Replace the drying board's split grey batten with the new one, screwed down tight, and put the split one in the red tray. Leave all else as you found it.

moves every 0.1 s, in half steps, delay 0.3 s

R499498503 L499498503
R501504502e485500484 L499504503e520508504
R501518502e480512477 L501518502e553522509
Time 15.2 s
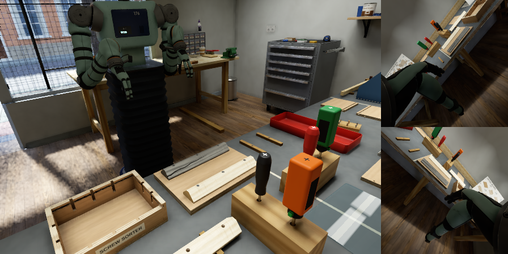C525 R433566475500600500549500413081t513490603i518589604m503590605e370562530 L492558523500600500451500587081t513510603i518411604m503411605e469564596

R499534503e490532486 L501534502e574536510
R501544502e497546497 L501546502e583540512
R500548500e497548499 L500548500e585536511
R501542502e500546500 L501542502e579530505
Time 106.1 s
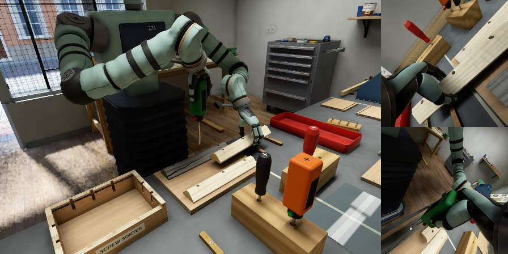C525 R504553412493600504559501581036t521516604i517564605m503565605e428535390 L548600425500600500441500581042t513489605i517434605m504434605e555558517

R469498480501536502500 L499518503
R467498481501536502500 L499508503
R466496479500534500500
R468496478500536500500
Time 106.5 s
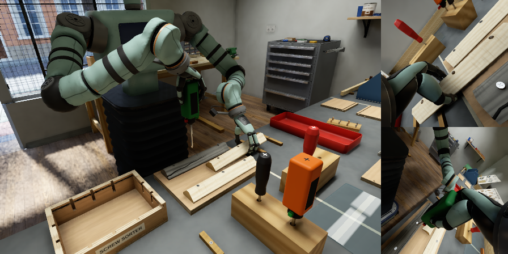C525 R497553407495600506579500561036t521516604i517564605m503565605e416539389 L545606423500600500441500581042t513489605i517434605m504434605e551560514

R469496480500536500500
R469496480500534500500e459508502
R471496482500534500500
R474496485500530500500
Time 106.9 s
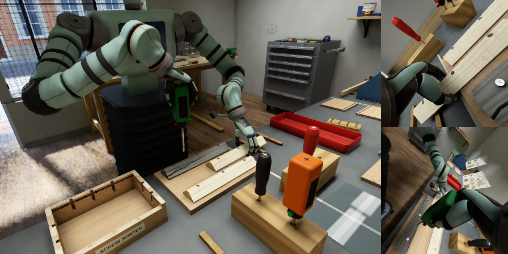C525 R490554402497600508593500537036t521516604i517564605m503565605e405539388 L545607423500600500441500581042t513489605i517434605m504434605e551560515

R477496486500524500500
R482496491500518500500 L499498503
R488496495498512501500
R496496499498506501500
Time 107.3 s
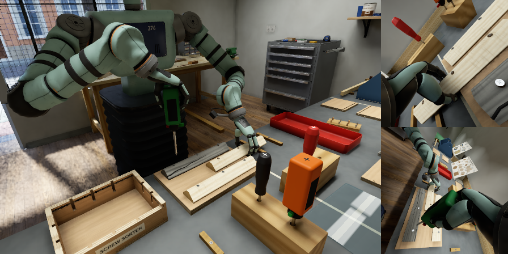C525 R484554397500600508600500510036t521516604i517564605m503565605e394540388 L545607423500600500441500581042t513489605i517434605m504434605e551561515

hold
hold
R499494503
hold
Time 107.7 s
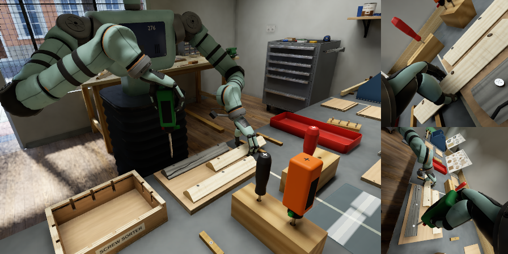C525 R482554396500600508600500502036t521516604i517564605m503565605e392540388 L544607423500600500441500581042t513489605i517434605m504434605e551561515

hold
R499494504 L501496502
hold
hold
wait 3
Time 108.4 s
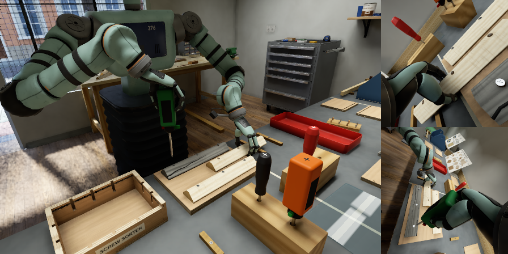C525 R482554396500600508600500502036t521516604i517564605m503565605e392540388 L545607423500600500441500581042t513489605i517434605m504434605e551561515

hold
R501510502502502499500
R501522502
R501524502503500501500
R499520503 L499496503
R499510503
hold
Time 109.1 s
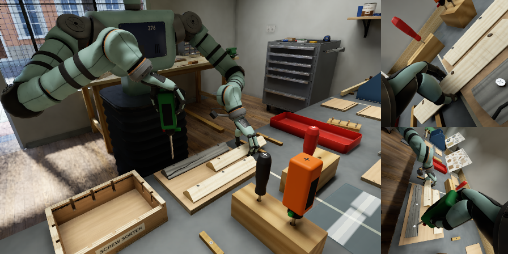C525 R482557396500600509600500501036t521516604i517564605m503565605e392543390 L545608423500600500441500581042t513489605i517434605m504434605e551561515

hold
hold
R498500501
R498504501
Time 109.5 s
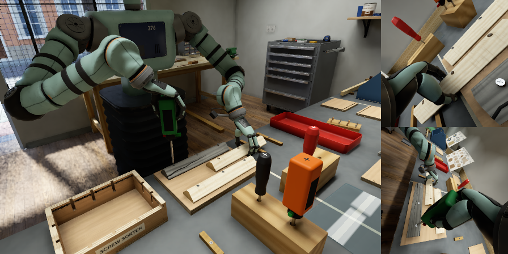C525 R482560396499600509600500502036t521516604i517564605m503565605e392544391 L545607423500600500441500581042t513489605i517434605m504434605e551561515

R499508503
R501512502
R501514502e502520512
R499520503
R498522501
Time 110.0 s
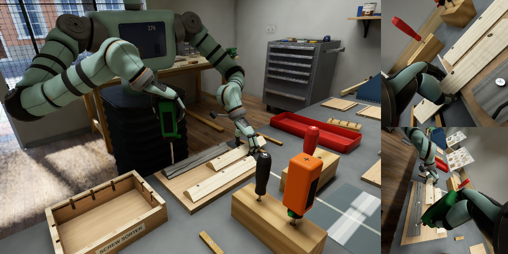C525 R482562396499600509600500502036t521516604i517564605m503565605e391545391 L545607423500600500441500581042t513489605i517434605m504434605e551561515

Rt495525493
R498516501
hold
R496516501
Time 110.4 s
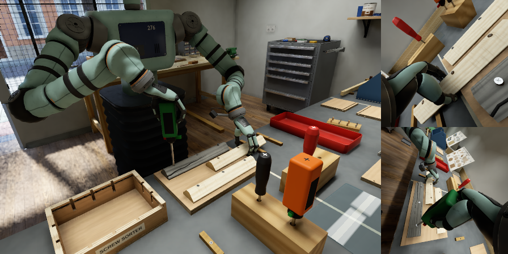C525 R482563396500600509600500501036t522516604i517564605m503564604e392547393 L544607424500600499441500581042t513489605i517434605m504434605e551560515

R496516501
R498514501
hold
R496514501
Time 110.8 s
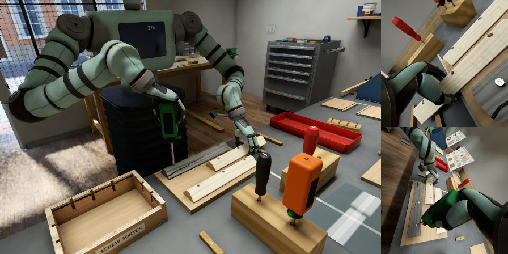C525 R482563396500600509600500501036t521516604i516564605m503564604e392546392 L545607423500600500441500581042t513489605i517434605m504434605e551560514

hold
R497514503
hold
R498514501
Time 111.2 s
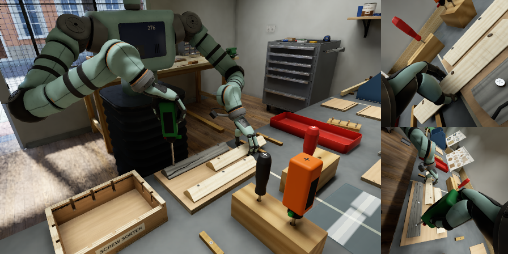C525 R482562396500600509600500501036t521516604i516564605m503564604e392546392 L545607423500600500441500581042t512489605i517434605m504434605e551560514

R498514501
R496514501
R496514501
hold
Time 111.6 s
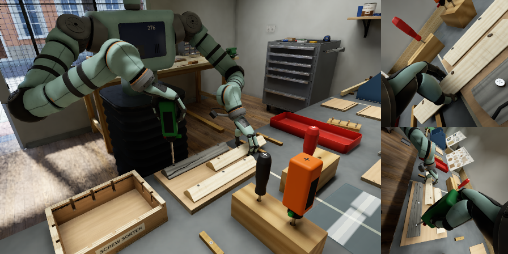C525 R482562396500600509600500501036t521516604i516564605m503564604e392546392 L545607423500600500441500581042t513489605i517434605m504434605e551560514

hold
hold
hold
hold
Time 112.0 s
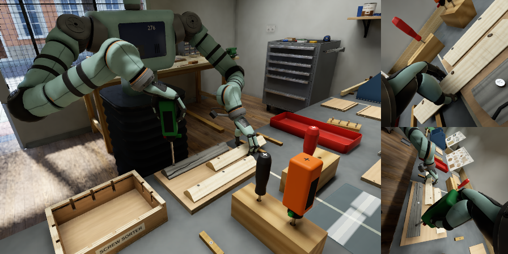C525 R482561396500600510600500501036t521516604i517564605m503564604e392546392 L545607423500600500441500581042t513489605i517434605m504434605e551560514

R498516507
R497510509
R496478508
R497448505
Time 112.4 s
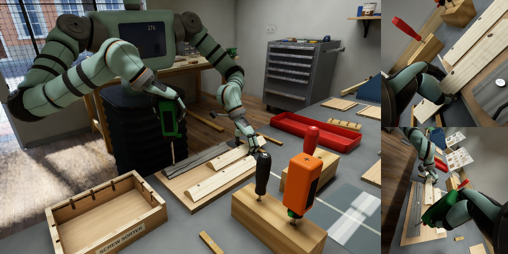C525 R482561396500600510600500501036t521516604i517564605m503564604e392546392 L545607423500600500441500581042t513489605i517434605m504434605e551560514

R500452506
R498476507
hold
Rt500525493
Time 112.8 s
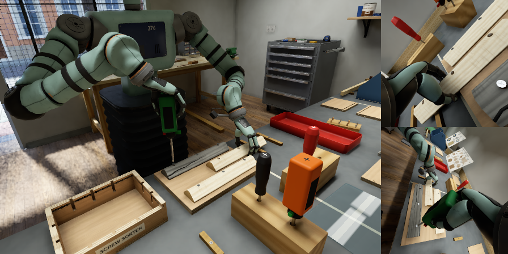C525 R482555396500600509600500501037t518516604i517564605m503565605e393540389 L545608423500600500441500581042t512489605i517434605m504434605e551561515

hold
hold
hold
hold
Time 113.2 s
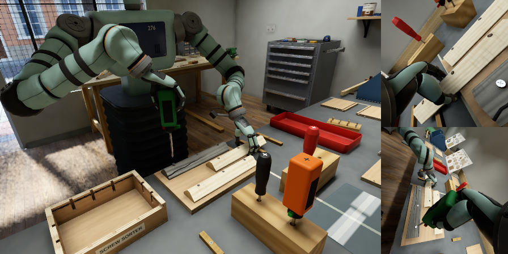C525 R482554397499600509600500502037t518516604i517564605m503566605e393540388 L545607423500600500441500581042t512489605i517434605m504434605e551561515

R501498502
Rt501525493
hold
hold
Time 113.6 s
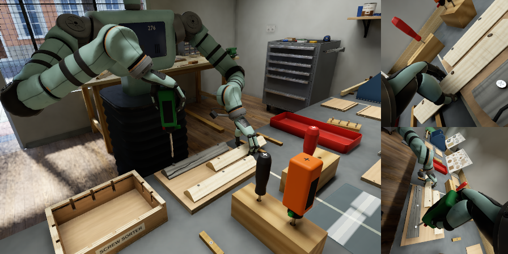C525 R482554397499600509600500502037t518516604i517564605m503565605e393540389 L545607423500600500441500581042t513489605i517434605m504434605e551560515

R514494512
R530494524
R547492536e552508501
R557492543
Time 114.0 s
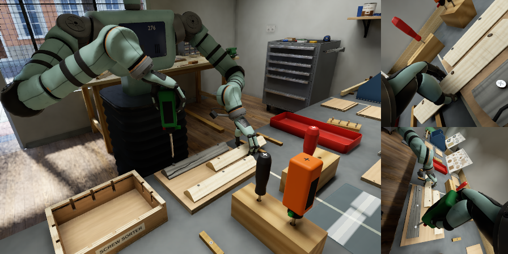C525 R484555398499600509600500502037t519516604i517564605m503565605e394540388 L545607423500600500441500581042t512489605i517434605m504434605e551561515

R557492543
R549492537
R534492527
R520494519t501525493
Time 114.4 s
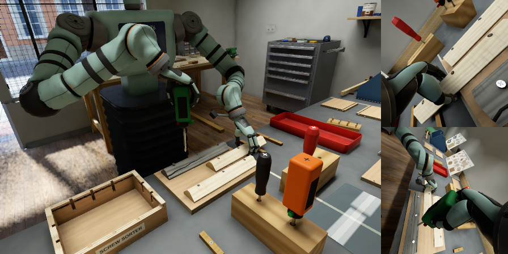C525 R494554405499600510600501502037t519516604i517564605m503565605e404541388 L545607423500600500441500581042t512489605i517434605m504434605e551560515

R510494512499500498500
hold
hold
hold
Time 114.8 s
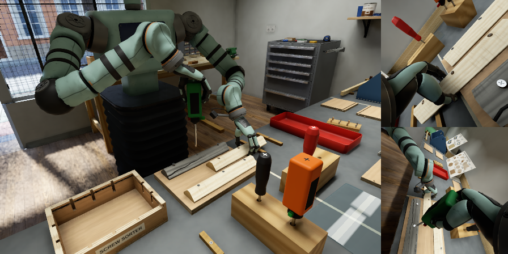C525 R501554410499600509600501502037t520516604i517564605m503565605e413540389 L545607423500600500441500581042t512489605i517434605m504434605e551560515

hold
hold
hold
hold
R498510501
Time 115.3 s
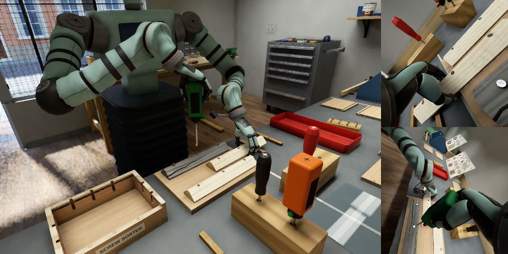C525 R501554410500600509600500502036t520516604i517564605m503565605e413540389 L545607423500600500441500581042t512489605i517434605m504434605e551560515

R499522503
R499524503e498528515
R499520503e498524513
R498510501
